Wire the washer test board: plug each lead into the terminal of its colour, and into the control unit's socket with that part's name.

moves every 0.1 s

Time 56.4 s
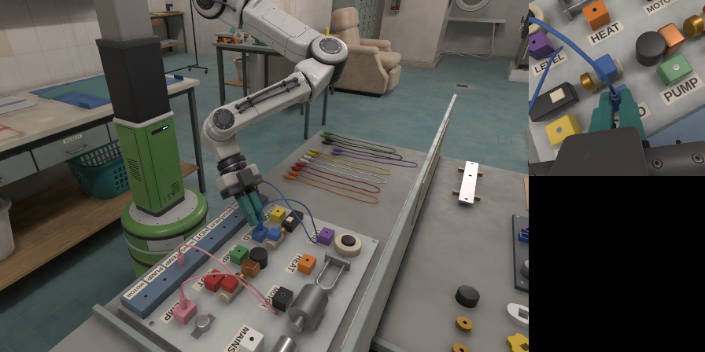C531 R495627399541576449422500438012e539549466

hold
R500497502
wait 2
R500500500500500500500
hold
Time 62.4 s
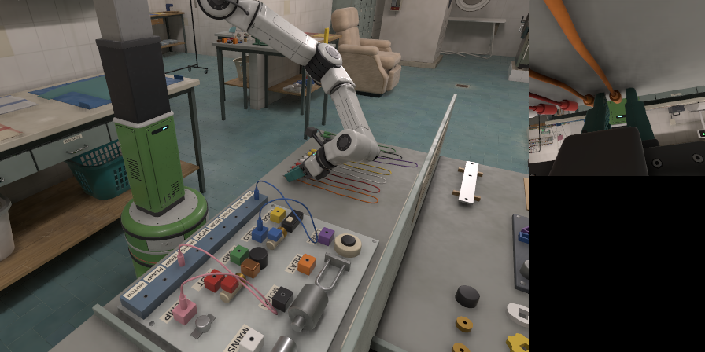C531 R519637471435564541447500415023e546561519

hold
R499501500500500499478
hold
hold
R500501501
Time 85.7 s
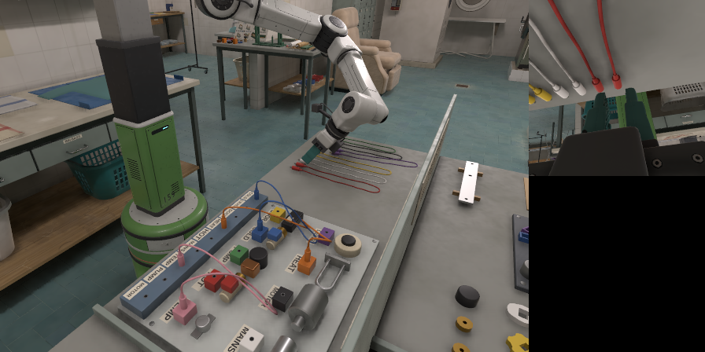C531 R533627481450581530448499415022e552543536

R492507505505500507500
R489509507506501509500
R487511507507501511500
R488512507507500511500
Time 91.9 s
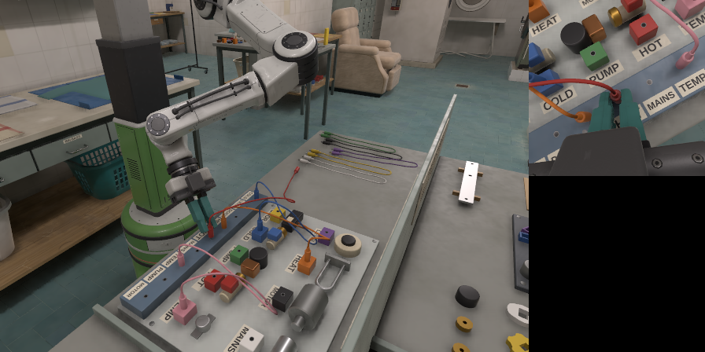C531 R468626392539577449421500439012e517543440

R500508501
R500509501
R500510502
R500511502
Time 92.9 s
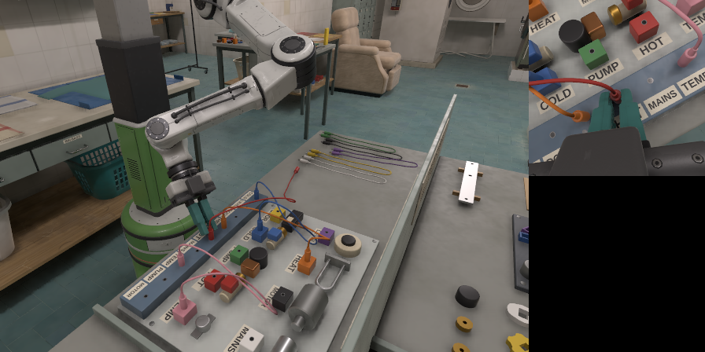C531 R468628392540576448421500439012e516545440

R500498501
hold
hold
R500500500
hold
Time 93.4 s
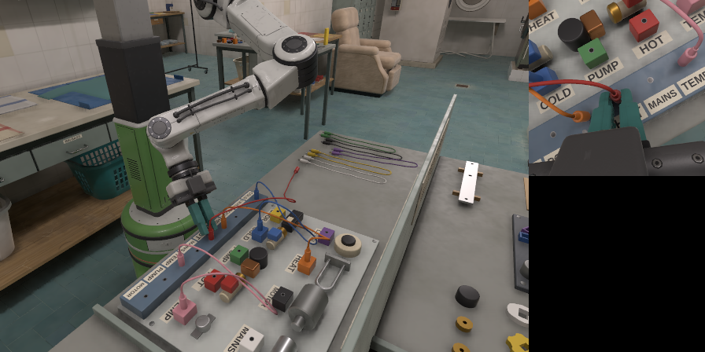C531 R468627392539577450421500439012e517545441

hold
hold
R500500500500500500510
hold
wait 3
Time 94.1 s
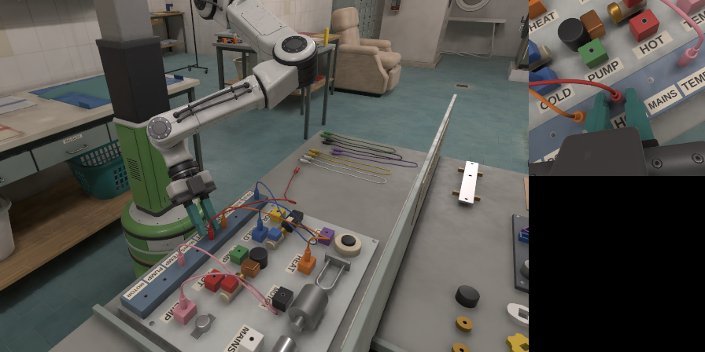C531 R468628392539577450421500439022e517545441

hold
hold
hold
R498494503
R497488506
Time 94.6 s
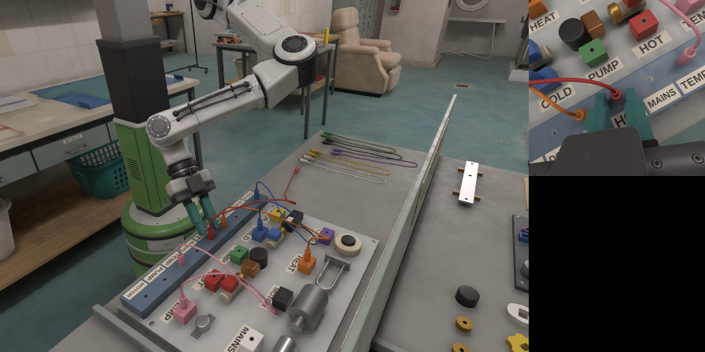C531 R467626392539577449421500439022e517545441

R496479510502502501500
R496472513504504503500e513481502
R498466514507507505500e521473506
R502464515510510507500e528469513
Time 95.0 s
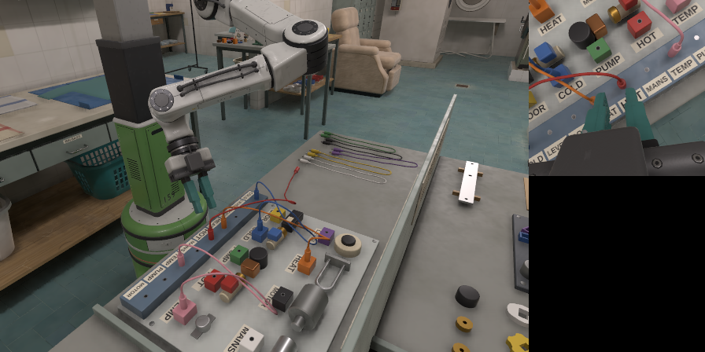C531 R466614398531582453416500445022e522537442

R508467519512511508500e534469521
R513474524514512508500e535472527
R518483529514512507500e535476532
R522489532514512506500
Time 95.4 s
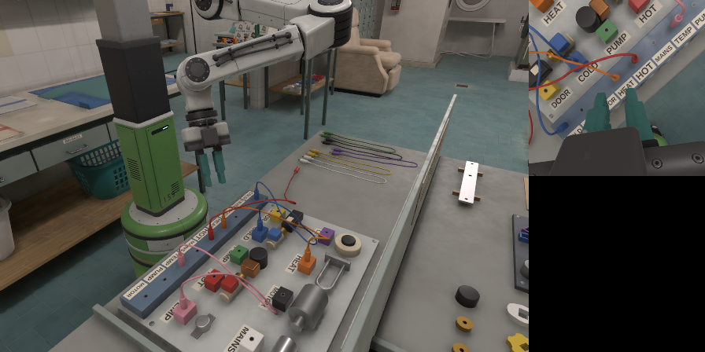C531 R472604408515593465408500460022e536525452

R525495535514512506500
R525498536515512505500
R525501536515512504500e524485536
R525501536515512504500e519483533
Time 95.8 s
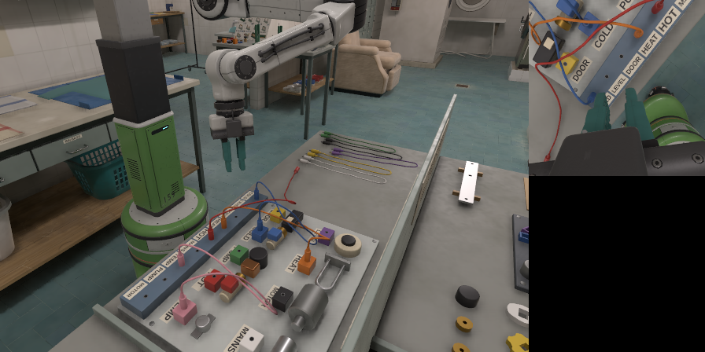C531 R483604423504599484403500477022e548519468

R526501537515512503500
R527500537515512503500
R527501536516512502500
R527503537516512501500
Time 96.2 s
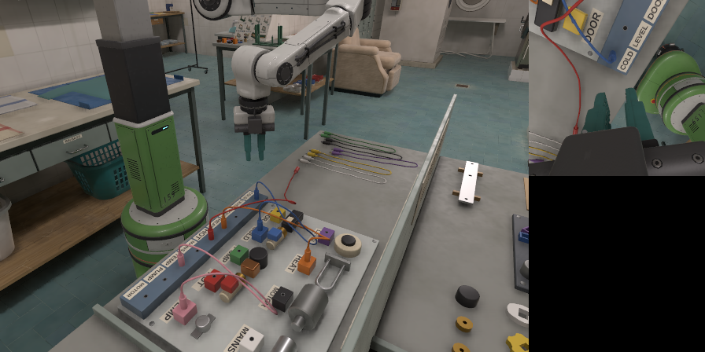C531 R494604439499600506400500494022e554515481

R526506536516512500500e505491515
R527509536515512499500
R527513534515512499500
R526517533515512498500
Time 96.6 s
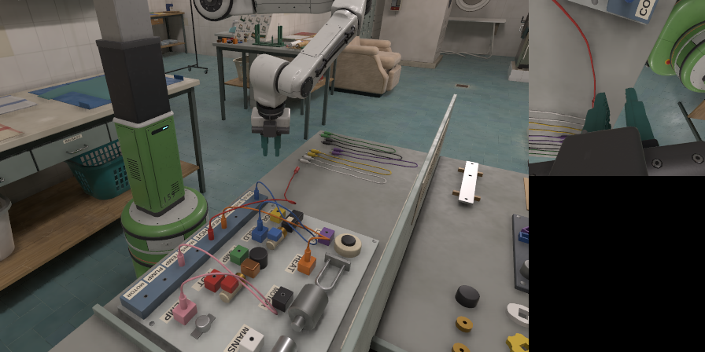C531 R505609453503596527401500511022e556513487

R524521531516512497500
R523523529516512497500
R522525528515512497500e496512488
R522525527514512496500e496519491
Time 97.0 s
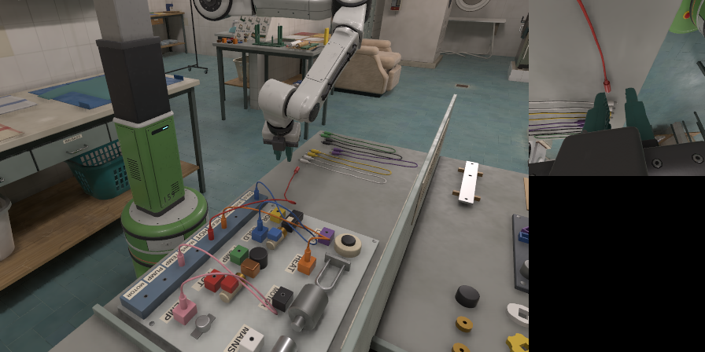C531 R515619466513588546404499529022e555517485

R520523524511510496500e498524500
R517520520508507497500e500525508
R511514513504504498500e501521512
R506509508502502499500e501514510
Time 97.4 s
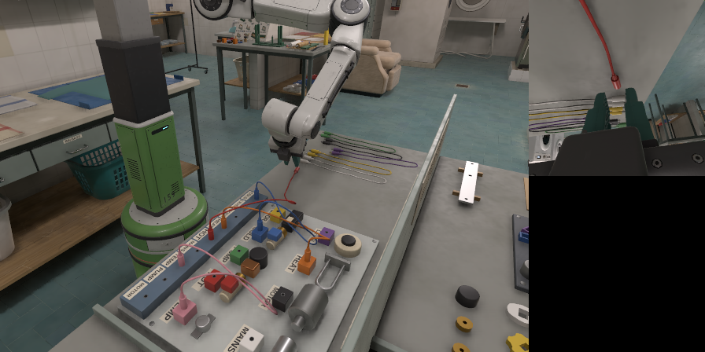C531 R521626473521582553407499537022e555527488

Re501506506
R501500501
hold
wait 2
R501502502502500499500
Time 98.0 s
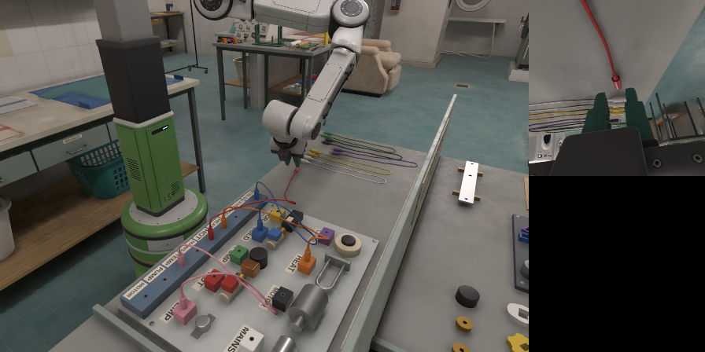C531 R522627473521582553407500537022e555529489

R502504505504500498500
R503507510508499496500
R505509513511499495500
R505511514512499495500
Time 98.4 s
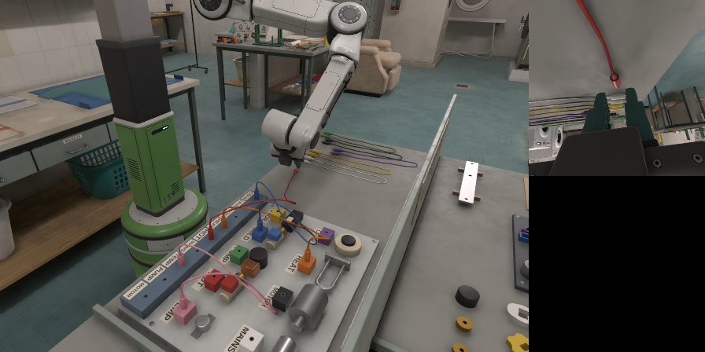C531 R523629477524575562407500536022e554533485

R505513514511499496500
R505515512509499496500
R504515509506500497500
R502512505
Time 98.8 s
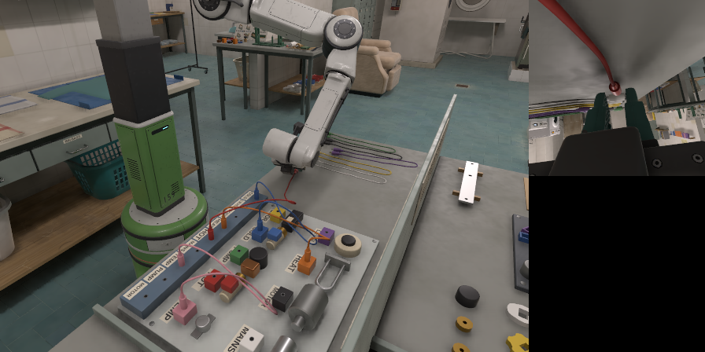C531 R525635482527565571406500535022e551540482

R501508503
R500504501
hold
R499501500500500500479
hold
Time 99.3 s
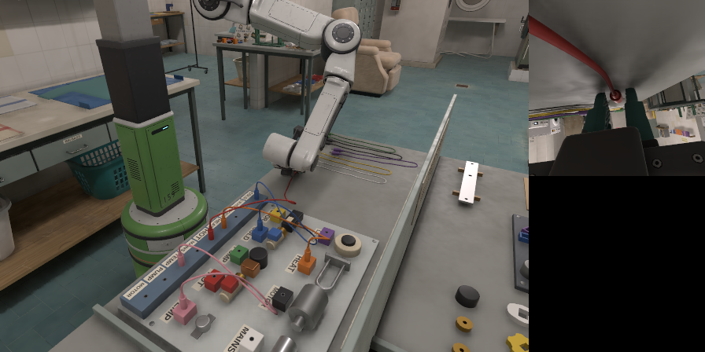C531 R525637483528564572407501536022e550541482

hold
hold
hold
R501501499499500500500
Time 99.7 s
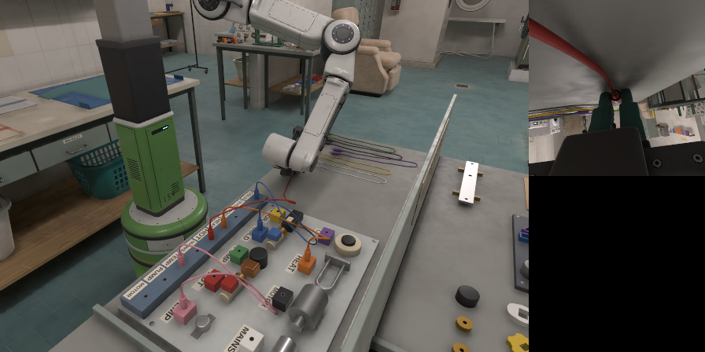C531 R525637483527564572407500536012e550542482

hold
hold
R501496498
R499490496498500500500
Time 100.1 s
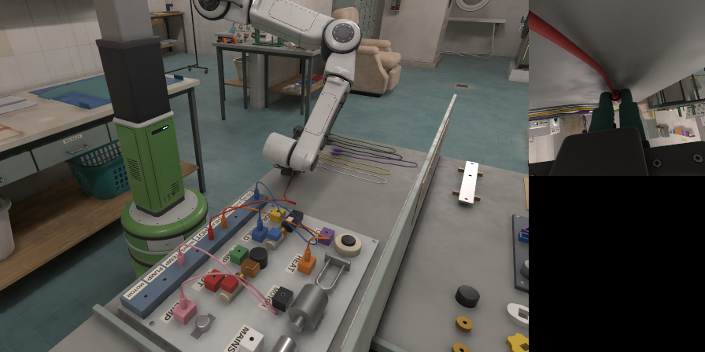C531 R525636482528564571407500536011e550541482

R495478492496498501500e506482502
R492469486494495502500e508476505
R489463479490493504500e510471511
R487461475487491504500e511470516
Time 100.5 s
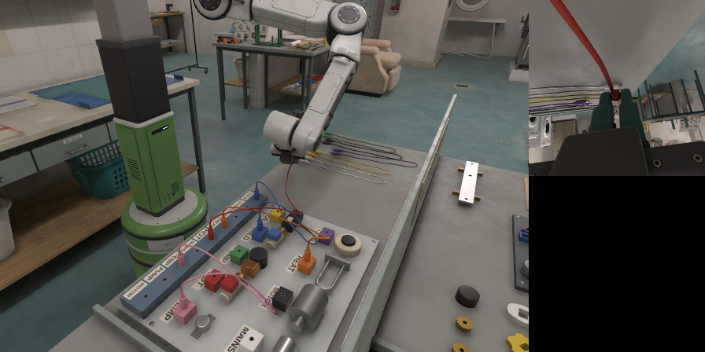C531 R521623475520573565404501529011e553532484

R485460471485489504500e510472518
R483462468484489504500e507477515
R482467464484489503500e505481510
R480472461484489502500e502487503
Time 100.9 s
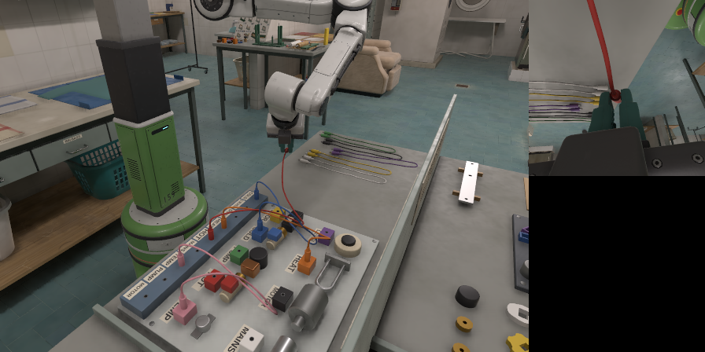C531 R514609461507587549401501513012e557522490

R479480456483489502500e499493496
R478487453483489502500e498498492
R477494451483489501500
R476498450483489500500
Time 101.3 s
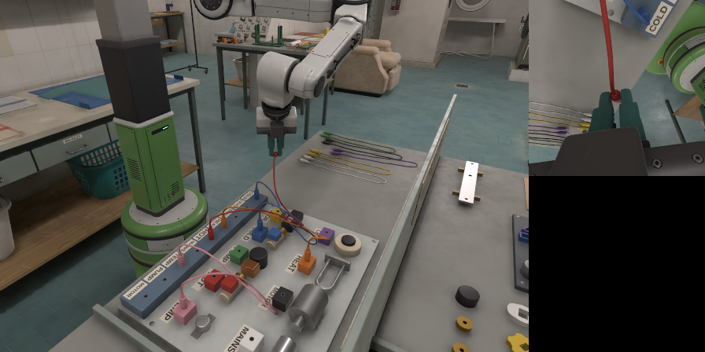C531 R505604442500596527400500497012e556520487

R477500449483489499500
R478500449483490498500e491506476
R478500449483490497500e489505473
R478500449483489497500e488503472
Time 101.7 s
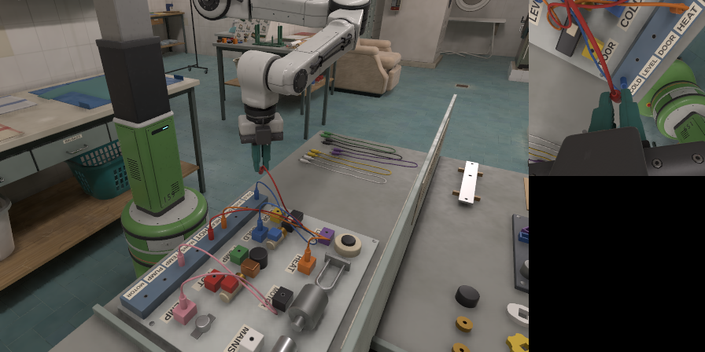C531 R496604420500600503402501481012e552524477

R478500449483489496500
R479500449483489496500
R479499449483490495500e480504467
R480499450483489494500e477502465
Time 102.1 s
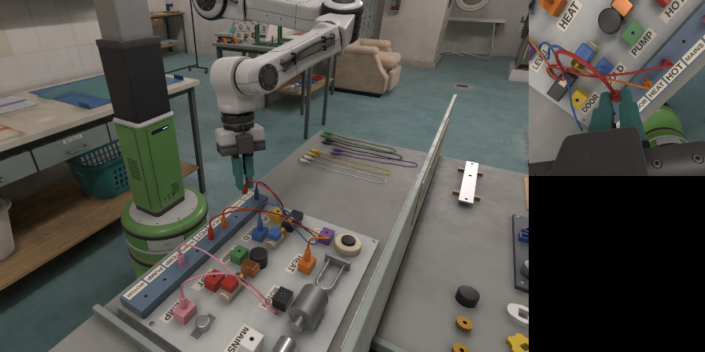C531 R487604399508598480406501466012e545526464

R479499450484489493500e473504463
R480500450484489493500e470504463
R481503451484490492500e466505463
R482508453485490492500e463509465
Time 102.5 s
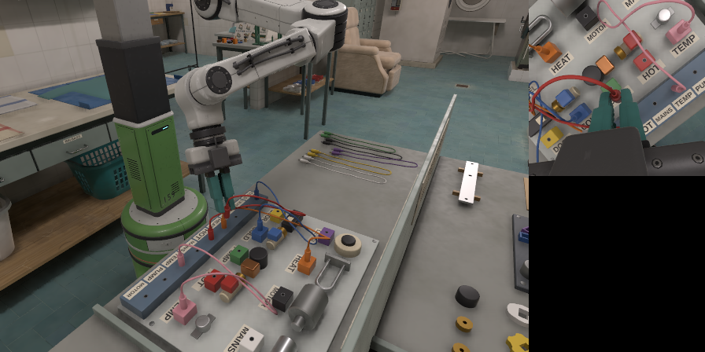C531 R478604378522590461412500452012e533527448

R484518459486490491500e462515469
R488526465486490491500
R492530475489492492500
R495530484492494494500
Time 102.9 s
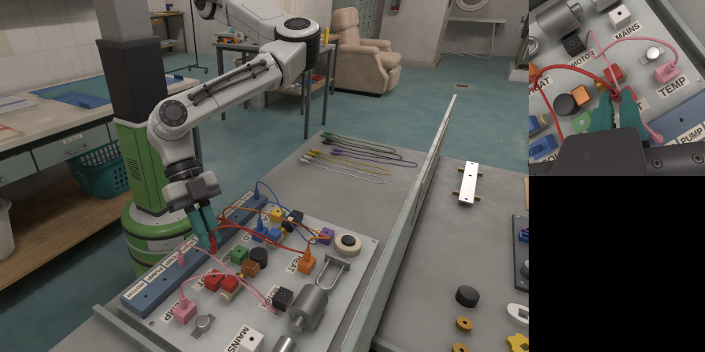C531 R474615365536579451420500441012e517535437

R498523493
R499514497e492507497
R501506499
hold
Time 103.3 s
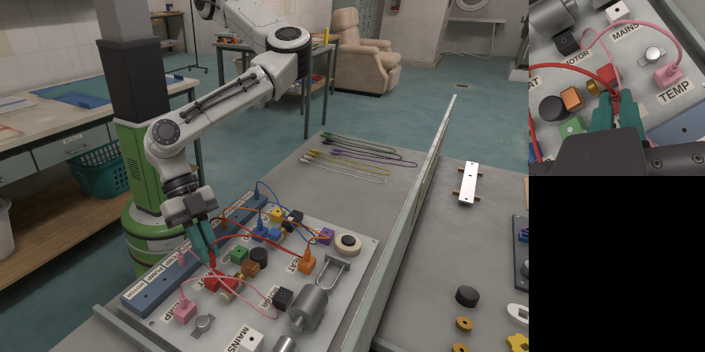C531 R473620363539577449420500439012e513540436

hold
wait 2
R500506501
R499512501
R499513500
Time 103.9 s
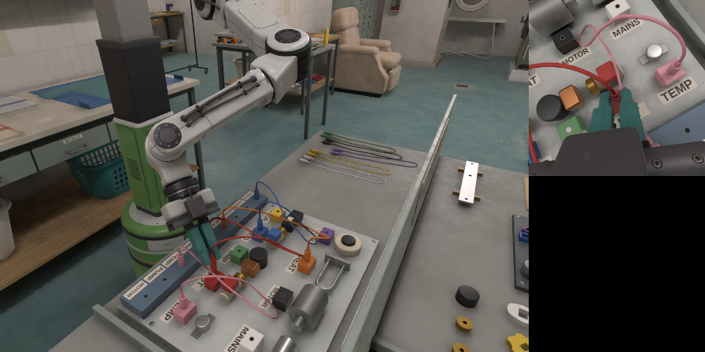C531 R473623364539577450420500439012e512541436

R500510500499500499500
R500509501
R500509502
R500508502
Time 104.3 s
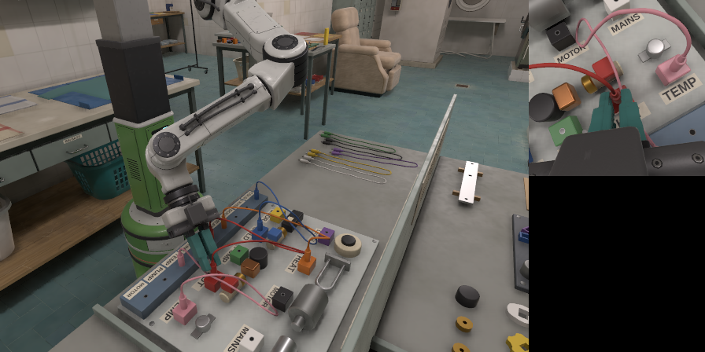C531 R473626364539576448421500439012e511544436

R500509502
R500510502e497502499
R500510502
hold
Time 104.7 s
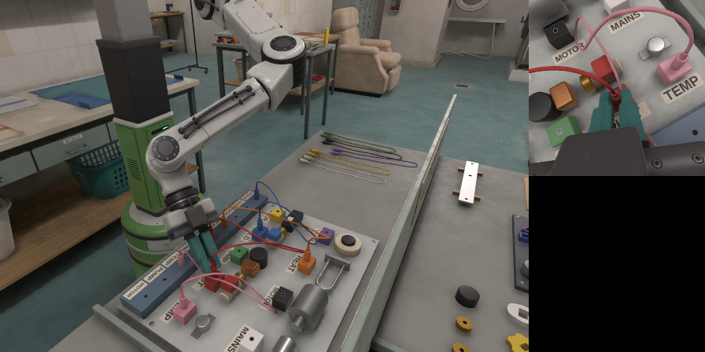C531 R473628364540575448421500439012e510544436

hold
hold
R500503502
R500499502
R500498502
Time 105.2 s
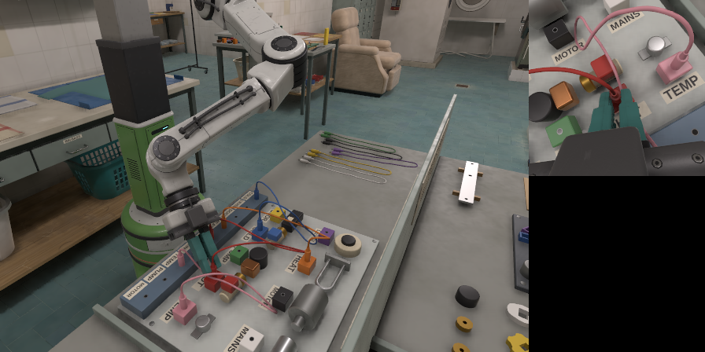C531 R473628364539576448420500440012e510544436

hold
hold
R500499500500500500500
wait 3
R500499501500500500511
hold
hold
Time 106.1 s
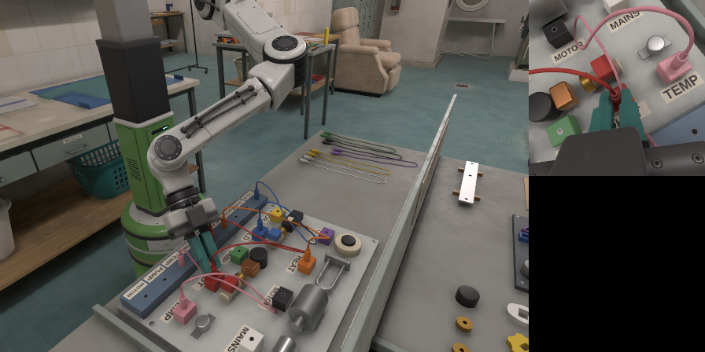C531 R473628364539577448420500440012e511544436

hold
hold
R500500500
hold
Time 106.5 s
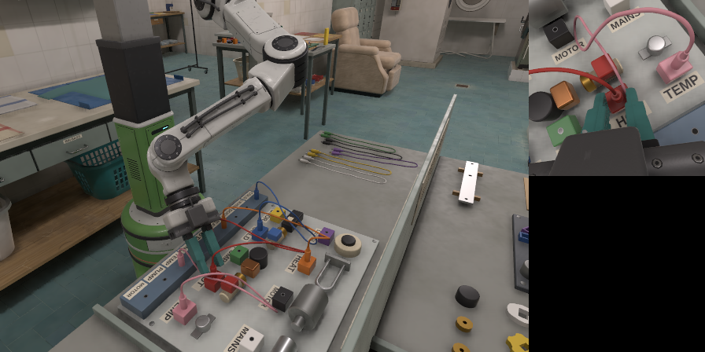C531 R473628364539577449420500440023e511544437

hold
hold
R499495503
R497488507501499500500
R496477511502499501500
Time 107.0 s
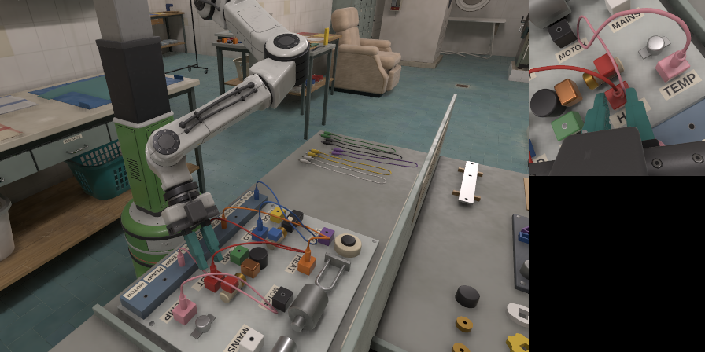C531 R472624366539577449421500439023e512543437

R496469514504498503500e512482501
R500462518506498505500e518477504
R506459523508497506500e524476509
R514465530510496507500e531480517
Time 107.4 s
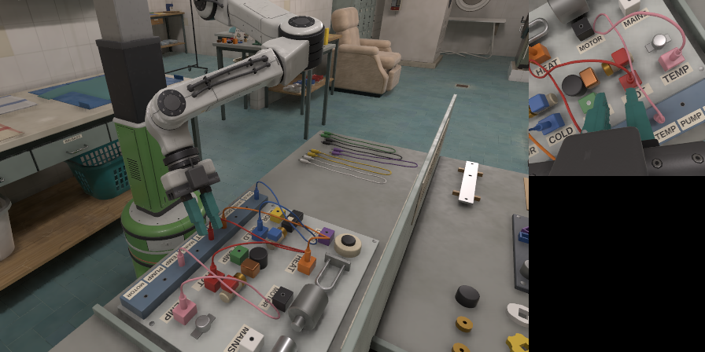C531 R473609374535584458423500437023e519535439

R520474537510496508500e535485524
R524485543510496509500e538493532
R527493546510496509500e538498537
R528499548511496509500e537500541
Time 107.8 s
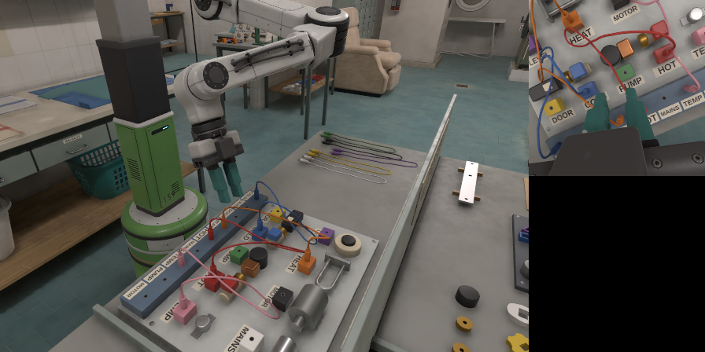C531 R483603392525593472426500432023e534531451

R528501549510497509500e534502544
R528501549510496509500e532502547
R528502549510496509500e529503550
R528501548510496510500e526501552
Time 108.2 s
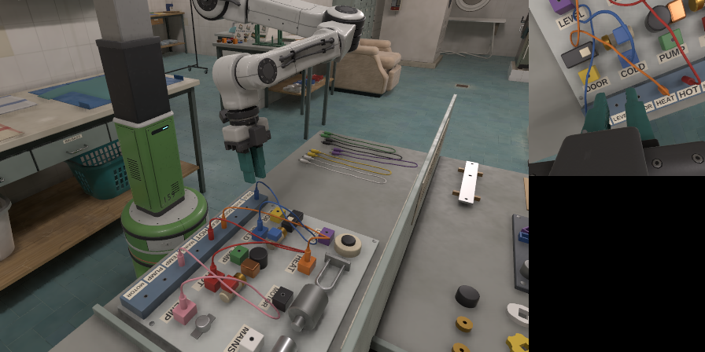C531 R495604412514598486430500429023e548531470

R527501549510496510500e523501554
R528500548509496510500e519501556
R527500548509497510500e515501557
R527500548509497510500e511500557
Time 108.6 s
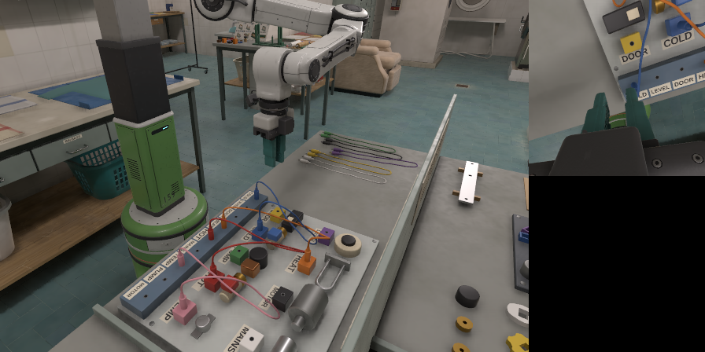C531 R507604432500600499434499425023e556532494

R527500548509496509500e507500556
R527501548509496510500e504498556
R527501547509496510500
R527504547509496510500
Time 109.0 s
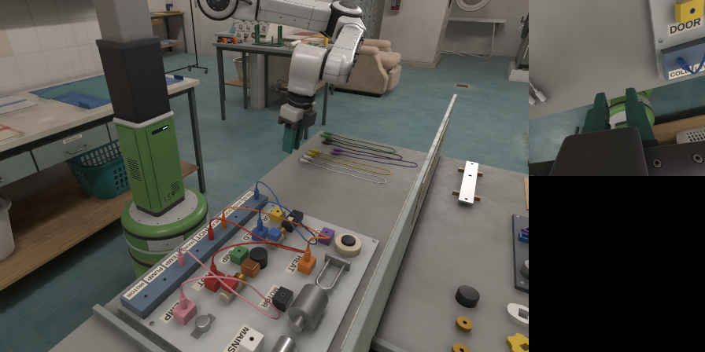C531 R518604452485598511438500421023e558531518

R526508546508497510500
R525513545508497511500e492504542
R525518543508496511500e491505535
R524523542508496510500
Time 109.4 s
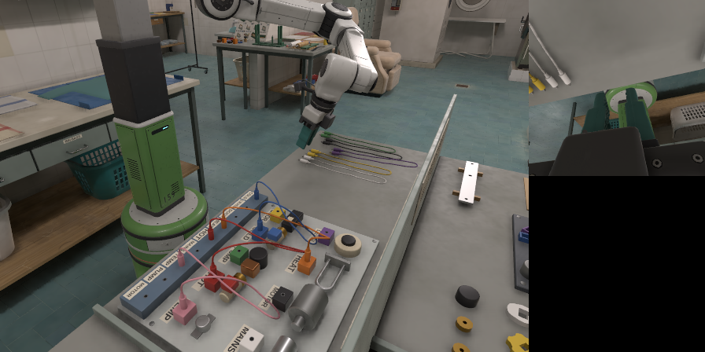C531 R529610471469593521442499418023e555533536

R522526540508497510500
R522527539508497510500
R521527536507497510500
R518524532505497508500e494510509
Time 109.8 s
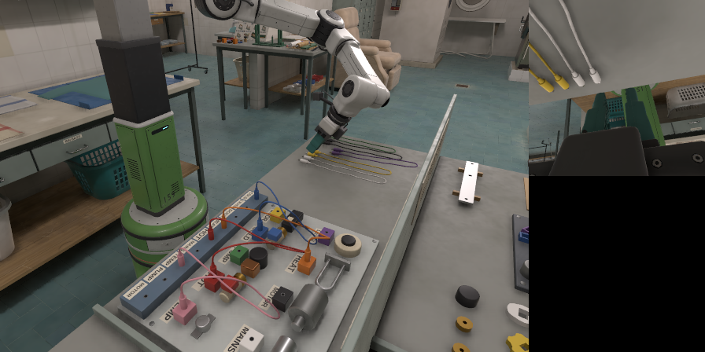C531 R538622486455585528446500416023e551539544

R514520526504498505500
R510513517502499502500
R506507509501500501500
R503503504
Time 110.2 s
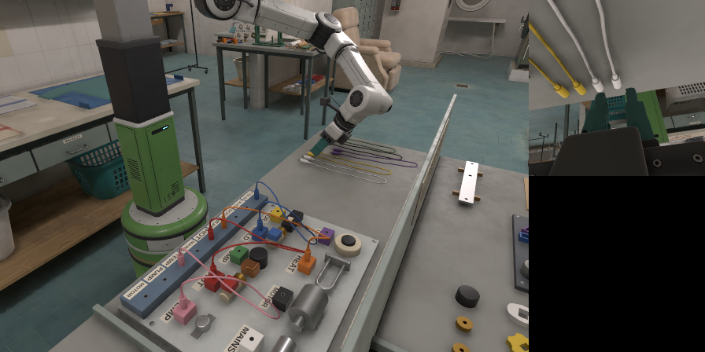C531 R541627493451582530447500415023e549541546

hold
hold
hold
R498501501501500501500
R495503503503500504500
